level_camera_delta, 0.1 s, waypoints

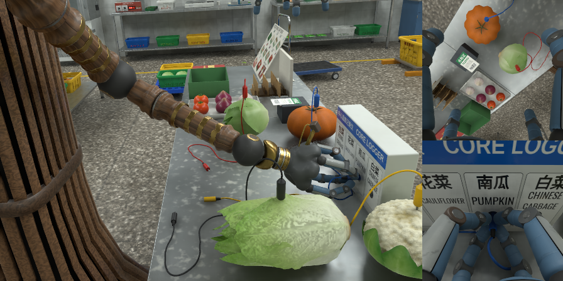R 337 510 860, 94 34 1, -23 66 -71, 12, tips 0 -16 176, 16 0 176, 0 16 176, -15 0 175. L 253 115 1286, 0 100 0, -5 0 -100, 195, tips 0 110 179, 110 0 179, 0 -110 179, -110 0 179. Camera 571, -2 41 91, 100 5 0

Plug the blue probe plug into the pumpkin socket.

R498500499500500502537t500483503i517500503m500518503r482500503 L499501500500500500500
